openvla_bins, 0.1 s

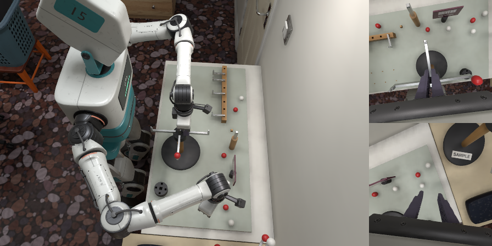R 100 315 1061, 0 50 87, -56 72 -41, 44. L 8 35 1154, 5 50 87, -8 87 -49, 7. Base. Camera 1235, 0 -50 -87

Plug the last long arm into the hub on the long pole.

128 128 128 128 128 128 87 128 128 128 128 128 128 87 128 128 128
